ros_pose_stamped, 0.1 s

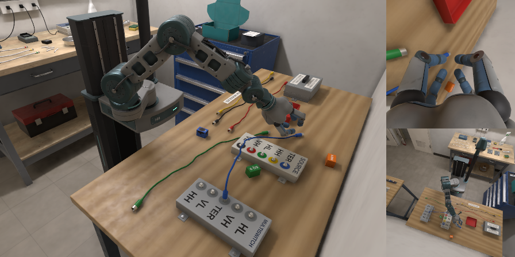R 650 231 68, 46 62 -64, 84 -6 54, 33, tips 0 -26 158, 26 0 158, 0 26 158, -26 0 158. Base. Camera 816 -606 583, -49 65 -58, 79 62 2
pose: {position: {x: 0.6503, y: 0.2310, z: 0.0679}, orientation: {x: -0.592, y: -0.685, z: -0.423, w: 0.030}}
gripper: {position: 0.0325}
thumb: {thumb_x: 0.0000, thumb_y: -0.0260, thumb_z: 0.1578}
index: {index_x: 0.0259, index_y: 0.0000, index_z: 0.1578}
middle: {middle_x: 0.0000, middle_y: 0.0255, middle_z: 0.1575}
ring: {ring_x: -0.0258, ring_y: 0.0000, ring_z: 0.1576}
base: {forward: 0.0000, left: 0.0000, turn_left: 0.000}

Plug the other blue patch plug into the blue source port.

pose: {position: {x: 0.6537, y: 0.2351, z: 0.0638}, orientation: {x: -0.592, y: -0.685, z: -0.423, w: 0.030}}
gripper: {position: 0.0328}
thumb: {thumb_x: 0.0000, thumb_y: -0.0258, thumb_z: 0.1578}
index: {index_x: 0.0260, index_y: 0.0000, index_z: 0.1578}
middle: {middle_x: 0.0000, middle_y: 0.0261, middle_z: 0.1581}
